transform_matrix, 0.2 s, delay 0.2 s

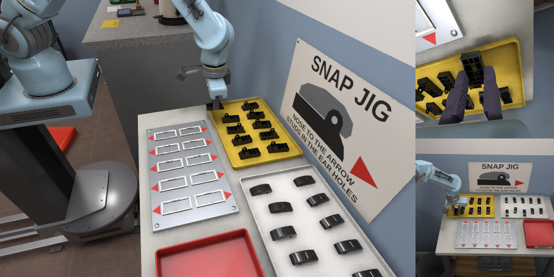R 578 -246 61, 1 0 -100, 10 100 0, 21. Camera 431 -810 442, 16 72 -68, 97 -23 -2
matrix: -0.995 0.099 0.007 0.578 0.099 0.995 0.003 -0.246 -0.007 0.004 -1.000 0.061; gripper: 0.021

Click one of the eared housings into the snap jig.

matrix: -1.000 0.015 0.004 0.504 0.015 1.000 0.001 -0.289 -0.003 0.001 -1.000 0.054; gripper: 0.000
